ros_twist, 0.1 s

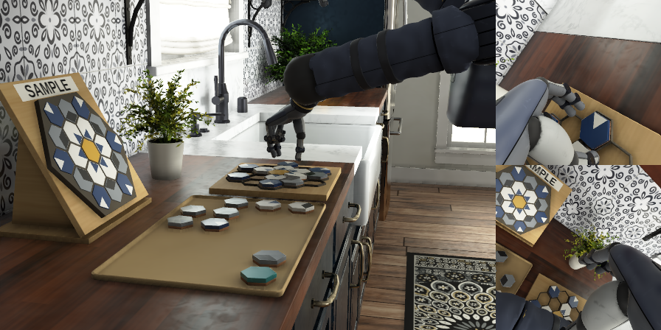R 439 34 1329, 0 0 -100, 100 0 0, 96, tips 15 -12 123, 21 106 124, 4 106 125, -13 107 122, -28 104 102. L 507 -208 970, 0 0 -100, -88 47 0, 56, tips 15 -11 125, 24 -82 126, 7 -82 125, -10 -41 63, -21 -39 57. Camera 148 1341 1283, 28 -94 -21, -96 -28 0

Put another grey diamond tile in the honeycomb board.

right_twist: {linear: {x: 0.000, y: 0.000, z: 0.000}, angular: {x: 0.00, y: 0.00, z: 0.00}}
right_gripper: {position: 0.096}
right_thumb: {thumb_x: 0.000, thumb_y: 0.000, thumb_z: 0.000}
right_index: {index_x: 0.000, index_y: 0.000, index_z: 0.000}
right_middle: {middle_x: 0.000, middle_y: 0.000, middle_z: 0.000}
right_ring: {ring_x: 0.000, ring_y: 0.000, ring_z: 0.000}
right_little: {little_x: 0.000, little_y: 0.000, little_z: 0.000}
left_twist: {linear: {x: 0.013, y: 0.185, z: 0.043}, angular: {x: 0.00, y: 0.00, z: -0.07}}
left_gripper: {position: 0.056}
left_thumb: {thumb_x: 0.000, thumb_y: 0.000, thumb_z: 0.000}
left_index: {index_x: 0.000, index_y: 0.000, index_z: 0.000}
left_middle: {middle_x: 0.000, middle_y: 0.000, middle_z: 0.000}
left_ring: {ring_x: 0.000, ring_y: 0.000, ring_z: 0.000}
left_little: {little_x: -0.004, little_y: 0.000, little_z: 0.012}
